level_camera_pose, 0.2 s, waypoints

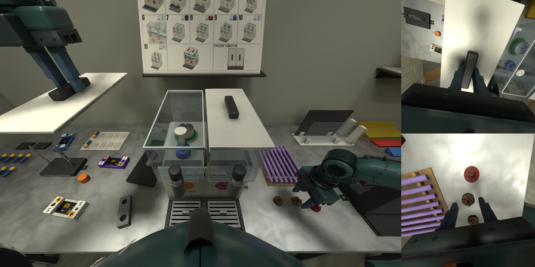R 369 502 214, 0 100 0, 0 0 -100, 48. L -277 110 281, 1 100 0, 100 -1 0, 21. Base. Head 0 41. Camera 531, 0 66 75, 100 0 0
R592626303500600500500500400048 L431528320501600500600499500021 B500500500 E500500

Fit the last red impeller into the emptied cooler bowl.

R600616301500600499501499400049 L431528320501600501600499501000 E504497
